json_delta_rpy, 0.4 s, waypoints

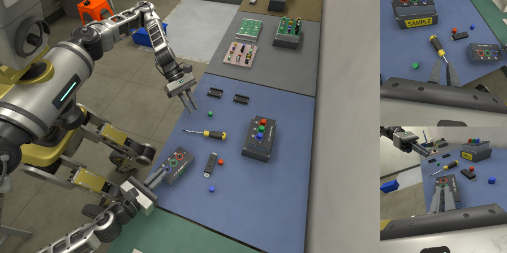R 385 -98 760, 39 89 -22, 91 -40 0, 7. L 431 162 797, 57 -48 -67, -64 -77 0, 14. Base. Camera 560 -324 1382, -17 56 -81, 97 23 -4

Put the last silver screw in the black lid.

{"right": {"position": {"x": -0.5, "y": 1.9, "z": -4.0}, "rotation": {"roll": -0.1, "pitch": 0.0, "yaw": 0.1}, "grip": 0.00}, "left": {"position": {"x": 0.5, "y": -0.4, "z": -0.2}}, "base": {"forward": -0.3, "left": -0.3, "turn_left": 0.0}}
